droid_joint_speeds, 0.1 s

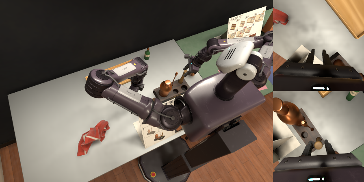R joints 99 66 -121 124 -51 -8 82, 403 -196 179, 16 26 -95, 87 -49 1, 42. L joints 114 45 -132 123 -61 2 -157, 385 198 201, 0 0 -100, 65 -76 0, 26. Torso joints 904. Base. Camera -97 488 1260, 41 -25 -88, -42 -90 6

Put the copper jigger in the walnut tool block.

[0.16, 0.00, -0.10, 0.04, -0.02, 0.05, 0.06, 0.62, 0.01, 0.00, 0.00, 0.01, -0.01, 0.01, 0.00, 0.76, -0.005, 0.000, 0.000, 0.00]
